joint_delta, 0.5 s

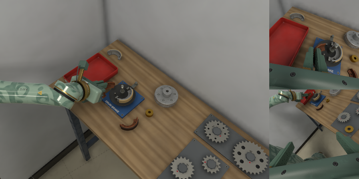R joints 82 38 -31 136 -113 100 4, 391 -57 1081, 16 77 -62, 87 -41 -29, 110. L joints 100 90 -93 126 56 -68 -91, 545 460 913, 75 24 -62, 30 -95 0, 7. Torso joints 202. Camera 279 -40 1673, 37 44 -82, 79 -61 3

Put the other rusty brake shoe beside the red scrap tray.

L418524451600415292820493
